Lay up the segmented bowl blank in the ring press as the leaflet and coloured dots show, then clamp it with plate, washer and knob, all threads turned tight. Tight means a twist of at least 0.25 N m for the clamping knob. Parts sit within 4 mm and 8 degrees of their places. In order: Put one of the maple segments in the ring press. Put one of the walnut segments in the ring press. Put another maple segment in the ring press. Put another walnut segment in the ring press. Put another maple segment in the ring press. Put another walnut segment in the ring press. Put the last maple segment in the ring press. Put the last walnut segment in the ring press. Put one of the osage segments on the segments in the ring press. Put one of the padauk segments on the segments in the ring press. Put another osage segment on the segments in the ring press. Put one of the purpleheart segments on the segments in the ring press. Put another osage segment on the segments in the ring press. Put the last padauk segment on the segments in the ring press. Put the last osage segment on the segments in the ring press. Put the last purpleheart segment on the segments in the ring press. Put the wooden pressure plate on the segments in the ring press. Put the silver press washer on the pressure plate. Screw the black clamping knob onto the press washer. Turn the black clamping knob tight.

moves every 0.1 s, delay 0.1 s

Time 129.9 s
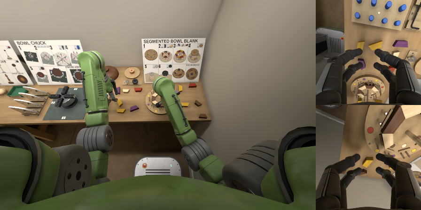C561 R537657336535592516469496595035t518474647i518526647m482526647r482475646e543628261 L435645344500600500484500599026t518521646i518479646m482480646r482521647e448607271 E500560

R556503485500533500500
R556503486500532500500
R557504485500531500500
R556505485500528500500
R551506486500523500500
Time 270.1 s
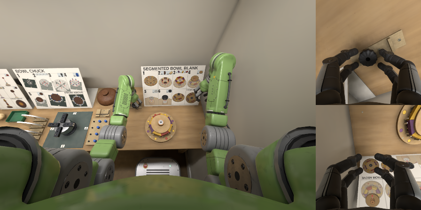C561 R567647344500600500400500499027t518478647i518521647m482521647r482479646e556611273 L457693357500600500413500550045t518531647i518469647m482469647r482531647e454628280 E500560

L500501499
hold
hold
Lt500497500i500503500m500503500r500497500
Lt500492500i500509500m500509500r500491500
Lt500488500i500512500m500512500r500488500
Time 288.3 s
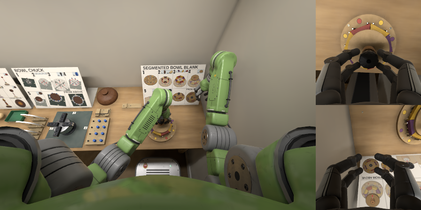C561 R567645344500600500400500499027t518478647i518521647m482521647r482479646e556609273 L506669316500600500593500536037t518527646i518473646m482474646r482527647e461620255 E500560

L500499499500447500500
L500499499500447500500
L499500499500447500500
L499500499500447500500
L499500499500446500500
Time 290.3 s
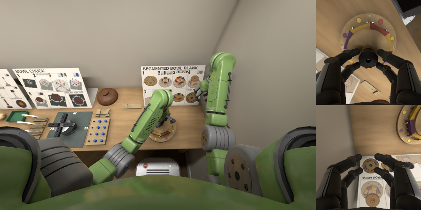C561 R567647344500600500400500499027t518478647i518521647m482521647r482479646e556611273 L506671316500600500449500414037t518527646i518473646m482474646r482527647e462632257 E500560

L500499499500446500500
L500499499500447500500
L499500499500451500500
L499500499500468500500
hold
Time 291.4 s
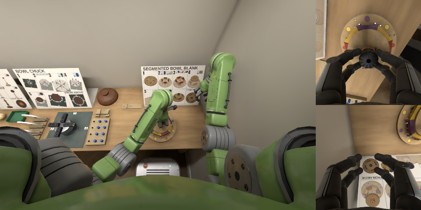C561 R567647344500600500400500499027t518478647i518521647m482521647r482479646e556611273 L506671316500600500533500406028t518522647i518478647m482478646r482523647e463636258 E500560

Lt500499500i500501500m500501500r500499500
Lt500489497i500514496m500513496r500487496
Lt500481494i500524490m500523490r500476490
L499500499500503500500t500481493i500525489m500525489r500474489
L499499499500523500500
L499499499500544500500
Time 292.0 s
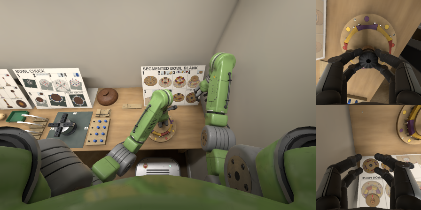C561 R567647344500600500400500499027t518478647i518521647m482521647r482479646e556611273 L506671316500600500520500402024t519520646i518480646m482481646r482520646e463635258 E500560

L500499499500554500500
L500499499500556500500t499481491i500527487m500526488r500473487
L499499499501557500500t499479490i500531485m500529486r500470485
L499499499501557500500t499477489i500534483m500532484r500467483
L499499499500556500500m500532483
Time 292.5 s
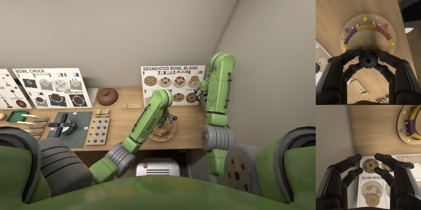C561 R567647344500600500400500499027t518478647i518521647m482521647r482479646e556611273 L506671316500600500435500424023t519519646i518480646m482481646r482519646e462632257 E500560

L499499499500556500500
L499499499500557500500m500532484
L499499499500557500500
L499499499500557500500
L499499499501556500500
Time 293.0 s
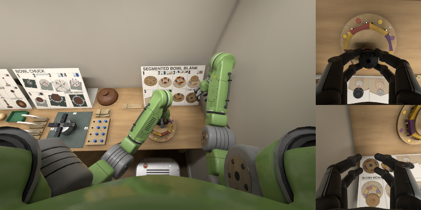C561 R567647344500600500400500499027t518478647i518521647m482521647r482479646e556611273 L506671316500600500404500527022t519519646i518480646m482481646r482519646e462627256 E500560

L499499499501556500500
L499499499501557501500
L499499499501557501500
L499499499500556500500
L499499499500556500500
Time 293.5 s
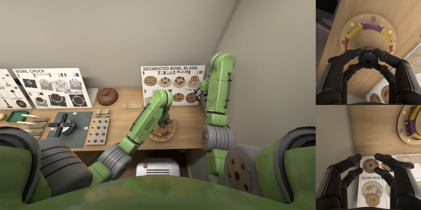C561 R567647344500600500400500499027t518478647i518521647m482521647r482479646e556611273 L506671316500600500465499594022t519519646i518480646m482482646r482519646e461623255 E500560

L499499499501557500500
L498499499501557500500
L499499500500557500500
L499499500500556500500
L499499500501556500500e499498499
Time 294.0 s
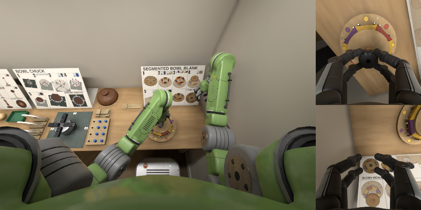C561 R567647344500600500400500499027t518478647i518521647m482521647r482479646e556611273 L506671316500600500562500578022t519518646i518480646m482481646r482519646e461618255 E500560

L499499500501557500500
L499499500500557500500e500501500
L499499500500557500500
L499498500500556500500e500500500
L499499500500556500500
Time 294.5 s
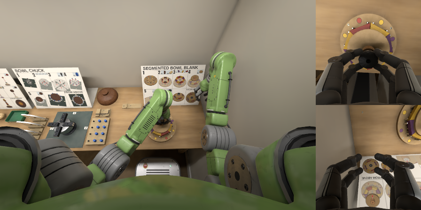C561 R567646345500600500400500499027t518478647i518521647m482521647r482479646e556610273 L506670316500600500597500476022t519519646i518480646m482482646r482519646e461617255 E500560

L499499500500553500500i501534482m501531484r501468483
L499499500500534500500i501533482m501531484r501468483
L499498500500513499500i501533483m501531484r501468484
Li501533483m501531484r501468484
Li501533483m501531484r501468484
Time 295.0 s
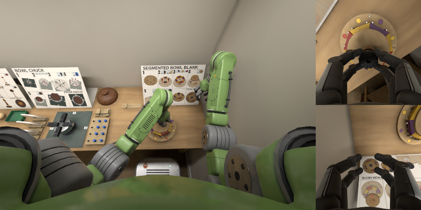C561 R567646344500600500400500499027t518478647i518521647m482521647r482479646e556610273 L506670316500600500573499432022t519519646i518481646m482482645r482519646e460615254 E500560

Lt499482492i501526488m501524489r501475489
Lt500494498i500509497m500509497r500491497
Lt500501500i500499500m500499500r500501500
Lt500501500i500499500
Lt500501500i500499500m500498500r500501500
Lt500501500i500499500m500498500r500501500
Lt500503500i500497500m500496500r500502500
Li500497500
Lm500498500r500502499e500510500
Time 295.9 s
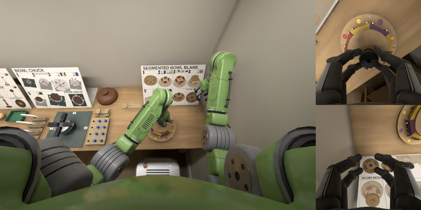C561 R567646344500600500400500499027t518478647i518521647m482521647r482479646e556610273 L506669316501600500573500432032t520524646i518476646m482477646r482524647e460615254 E500560

Lr500501499
L500500498500496500500
L500500498500477500500t499500500m500499500
L499500499500456500500t499501500i500499500m500498500r500501501
L499500499500446500500
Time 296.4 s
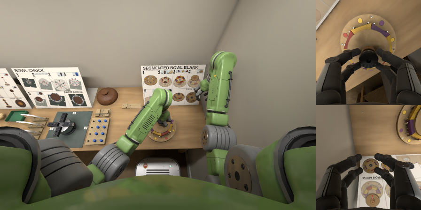C561 R567646344500600500400500499027t518478647i518521647m482521647r482479646e556610273 L506670316500600500591500459034t519525646i518475646m482475646r482525646e461618254 E500560

L500500499500444500500
L500500499500444500500t500501500i500499500
L500499499500444500500
L499499499500443500500
L499500499500443500500
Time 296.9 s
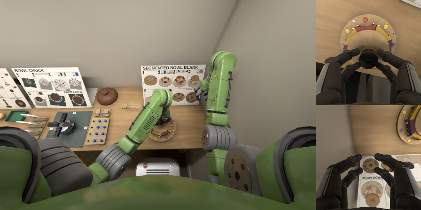C561 R567646344500600500400500499027t518478647i518521647m482521647r482479646e556610273 L506670316500600501582499557036t519526646i518474646m482474646r482526647e461623255 E500560

L499500499500444500500
L500500499500444500500
L500499499500443500500
L499500499500443499500
L499500499500444499500
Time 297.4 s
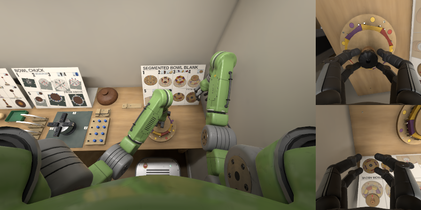C561 R567646344500600500400500499027t518478647i518521647m482521647r482479646e556610273 L506670316500600501503499600036t519526646i518474646m482474646r482526647e462628256 E500560

L500499499500444500500
L500499499499444500500e502502502
L500499499499444500500e501498501
L499500499500443500500
L499500499500443500500e500501500
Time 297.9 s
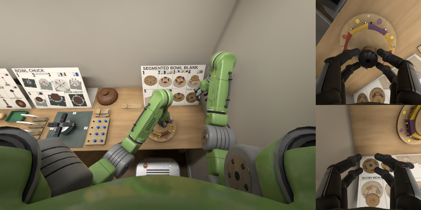C561 R567646344500600499400500499027t518478647i518521647m482521647r482479646e556610273 L506670316500600500416500554036t519526646i518474646m482474646r482526647e462631257 E500560

L500500499500444499500e500498500
L500499499500444499500
L499500499500443500500
L499499499500443500500
L499499499500444500500
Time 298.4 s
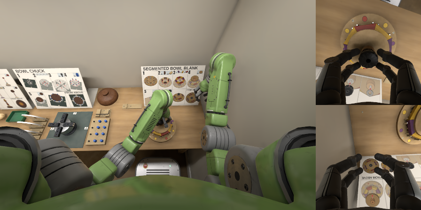C561 R567647344500600500400500499027t518478647i518521647m482521647r482479646e556611273 L506671316500600500416500445036t519526646i518474646m482474646r482526647e463634257 E500560

L500499499500444500500
L500500499500444500500
L499500499500444500500
L499499499500443499500
L499499499500447499500
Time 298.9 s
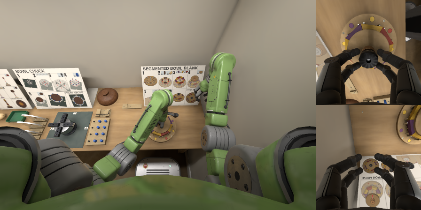C561 R567647344500600500400500499027t518478647i518521647m482521647r482479646e556611273 L506671316500600500504500400036t519526646i518474646m482474646r482526647e463637258 E500560

L499499499500467500500
L499499499500488500500
L500500499500498500500
Lt500498500i500502500m500502500r500497500
Lt500496500i500505500m500507500r500495500
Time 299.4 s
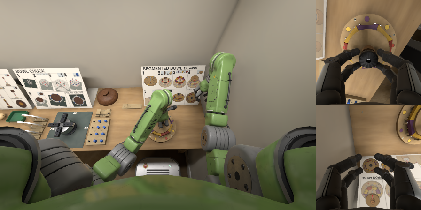C561 R567647344500600500400500499027t518478647i518521647m482521647r482479646e556611273 L506671316500600500534500406036t519526646i518474646m482474646r482526647e463636258 E500560

Lm500504500r500495500
Lt500496500i500505500m500504500r500495500
Lt500496500i500505500m500499500r500499500
Lt500498500i500501500
Lt500492497i500513495m500513496r500486495
Lt500485494i500523490m500523491r500475490
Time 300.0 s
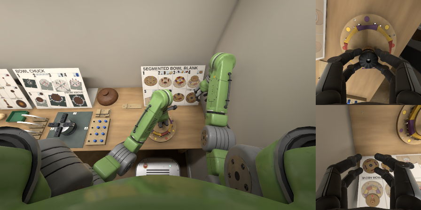C561 R567647344500600500400500499027t518478647i518521647m482521647r482479646e556611273 L506671316500600500533500406025t519521646i518479646m482480646r482521646e463636258 E500560

L499499499500504500500t500483493i500525489m500525490r500473489
L499499499501523500500m500523491
L499499499501544500500t499485494m500522491
L499499499500554500500
L499499499500556500500t499483493i500527488m500524490r500472488
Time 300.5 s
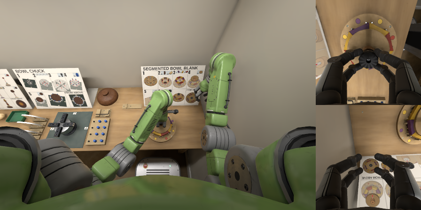C561 R567647344500600500400500499027t518478647i518521647m482521647r482479646e556611273 L506671316500600500471500404023t519519646i518480646m482481645r482520646e463635258 E500560

L499499499500556500500t499481491i500531485m500528487r500470485
L499499499500557500500t499478490i500534483m500531485r500467483
L499499499500557500500
L499498499501556500500i500533483
L499498499501556500500
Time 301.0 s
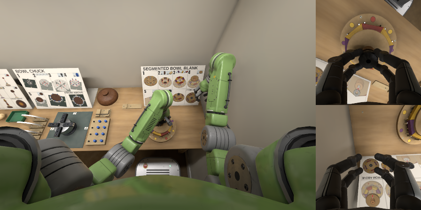C561 R567647344500600500400500499027t518478647i518521647m482521647r482479646e556611273 L506671316500600500406500466021t520518645i518481646m482482645r482519646e462631256 E500560

L499499499500557500500
L499499499500557500500
L499498499500556500500
L499498499500556500500
L499499499500557500500
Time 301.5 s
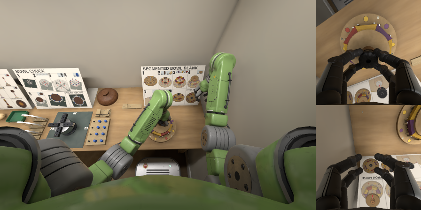C561 R567647344500600500400500499027t518478647i518521647m482521647r482479646e556611273 L506671316500600500423500563021t520518645i518481646m482482645r482519646e461627255 E500560

L499499499501557500500
L499498499501557500500
L499498500500556500500
L499499500500556500500
L499498500501556500500
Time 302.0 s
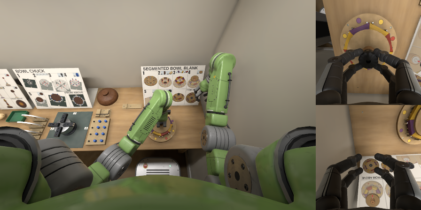C561 R567647344500600500400500499027t518478647i518521647m482521647r482479646e556611273 L506672316500600500515500599021t520518645i518481646m482482645r482519646e461622255 E500560

L499498500501557500500
L499499500501557500500
L499499500501557500500
L499498500501557500500e500497500
L499498500500557500500
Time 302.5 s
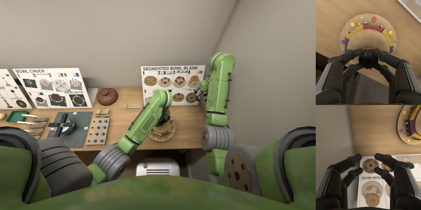C561 R567647345500600500400500499027t518478647i518521647m482521647r482479646e556611273 L506671316500600500596500527021t520518645i518481646m482482645r482519646e461618254 E500560

L499499500500556500500e500499501
L499498500501556500500e500501500
L499498500501557500500
L499499500500553500500e500498501
L499498500500533500500
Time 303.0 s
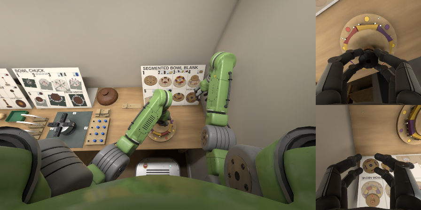C561 R567646344500600500400500499027t518478647i518521647m482521647r482479646e556610273 L506671316500600500576500435021t520518645i518481645m482482645r482519646e461617254 E500560

L499498500500513500500
hold
Li501533483m501530484r501467483
Lt499484494i501526489m501524490r501474489
Lt499495498i500509497m500509497r500491497
Lt500501500i500499500m500499500r500501500
Lt500501500i500499500m500499500
L500499499t500501500i500499500m500498500r500500499
Lt500501500i500498500m500498500r500500499
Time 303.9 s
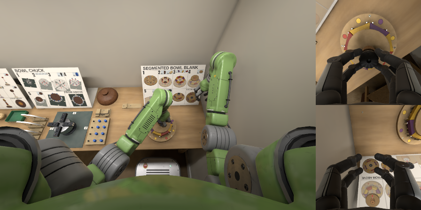C561 R567646344500600500400500499027t518478647i518521647m482521647r482479646e556610273 L506670316500600500573500432028t520522646i518478646m482479646r482523646e461617255 E500560

Lt500503500i500497500m500497500r500502500
Lm500497500r500502500
hold
Lt500500499m500499500
L499500499500496500500m500499500r500501500
L499500499500477500500t499501500i500499500m500498500
L499499499500456500500t499502501i500498500r500501500
L500499499500446500500r500501500
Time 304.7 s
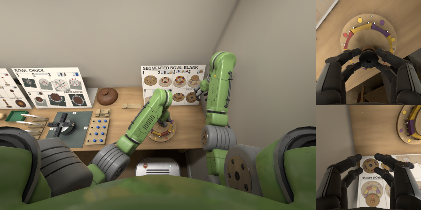C561 R567646344500600500400500499027t518478647i518521647m482521647r482479646e556610273 L506670316500600500591500459033t519525646i518475646m482475646r482525646e461618255 E500560

L500500499500444500500t499502501m500499501
L500500499501443500500
L499500498500443500500r500501500
L499499499500444500500
L499499499500444500500
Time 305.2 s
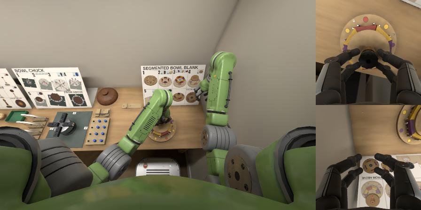C561 R567646344500600500400500499027t518478647i518521647m482521647r482479646e556610273 L506670316500600500588500548036t518526647i518474646m482474647r482526646e461624255 E500560

L500500499500443500500
L500500499500443500500
L500499499500444500500
L500499499500444500500
L499500499500443500500
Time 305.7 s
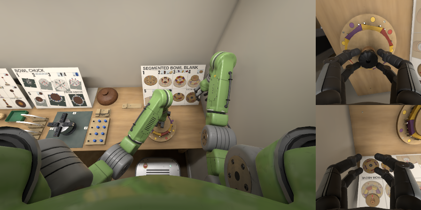C561 R567646344500600500400500499027t518478647i518521647m482521647r482479646e556610273 L506670316500600500503500600036t518526647i518474646m482474647r482526646e462629256 E500560

L499500499500444500500
L499500499500444500500e501504501
L500500499500444500500e500500501
L500499499500443500500
L499499499500443499500e500501501
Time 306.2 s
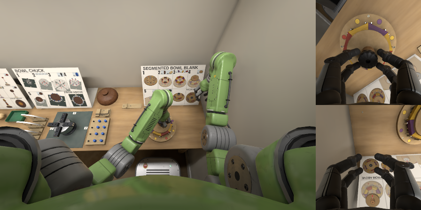C561 R567646344500600500400500499027t518478647i518521647m482521647r482479646e556610273 L506671316499600500410499544037t518526647i518474646m482474647r482527646e463631257 E500560

L499499499500444499500e499499500
L499500499500444500500e500499500
L500500499500443500500e501500501
L500500499500443500500e500500500
L499499499500444500500e500500500
